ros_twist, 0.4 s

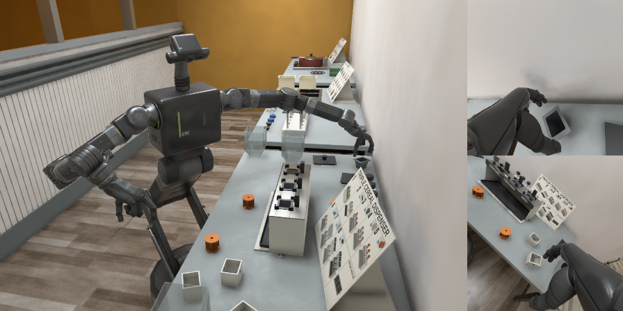R 436 -403 253, 1 1 -100, 63 77 1, 80, tips 15 -1 124, 23 95 125, 7 95 125, -10 41 67, -21 39 60. L 337 822 89, 1 1 -100, -24 -97 -1, 81, tips 15 1 125, 24 -95 126, 6 -95 125, -10 -41 66, -22 -39 59. Base. Camera 1346 -665 831, -76 52 -40, 58 82 -4

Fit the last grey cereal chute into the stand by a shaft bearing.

right_twist: {linear: {x: 0.000, y: -0.001, z: 0.000}, angular: {x: 0.00, y: 0.00, z: 0.00}}
right_gripper: {position: 0.080}
right_thumb: {thumb_x: 0.000, thumb_y: 0.000, thumb_z: 0.000}
right_index: {index_x: 0.000, index_y: 0.000, index_z: 0.000}
right_middle: {middle_x: 0.000, middle_y: 0.000, middle_z: 0.000}
right_ring: {ring_x: 0.000, ring_y: 0.000, ring_z: 0.000}
right_little: {little_x: 0.000, little_y: 0.000, little_z: 0.000}
left_twist: {linear: {x: -0.007, y: 0.003, z: -0.052}, angular: {x: 0.01, y: 0.01, z: 0.07}}
left_gripper: {position: 0.080}
left_thumb: {thumb_x: 0.000, thumb_y: 0.000, thumb_z: 0.000}
left_index: {index_x: 0.000, index_y: 0.000, index_z: 0.000}
left_middle: {middle_x: 0.000, middle_y: 0.000, middle_z: 0.000}
left_ring: {ring_x: 0.000, ring_y: 0.000, ring_z: 0.000}
left_little: {little_x: 0.000, little_y: 0.000, little_z: 0.000}
cmd_vel: {linear: {x: 0.000, y: 0.000}, angular: {z: 0.000}}
